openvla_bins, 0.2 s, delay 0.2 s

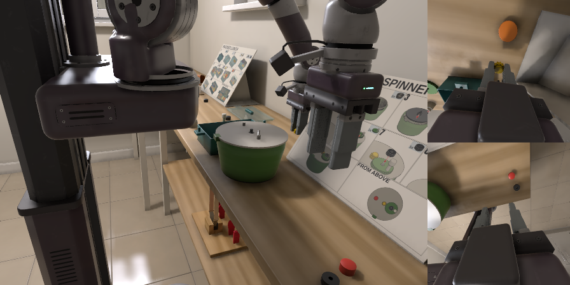R 172 15 417, -2 92 39, 27 38 -89, 45. L 271 -44 887, -1 92 39, 29 38 -88, 21. Base. Camera 364, 2 -92 -39

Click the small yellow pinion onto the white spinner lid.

128 128 128 128 128 128 123 104 119 102 128 129 128 1 128 128 128
